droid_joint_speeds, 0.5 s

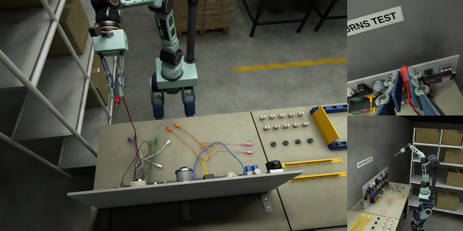R joints 36 5 3 63 29 67 -34, 567 -203 653, 80 1 -60, 1 -100 0, 13. Torso joints 377. Base. Camera 993 -42 1164, -53 2 -85, 9 100 -3

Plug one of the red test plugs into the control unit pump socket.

[-0.03, 0.17, 0.00, -0.49, -0.07, 0.27, 0.17, 1.00, 0.000, 0.000, 0.000, 0.000]
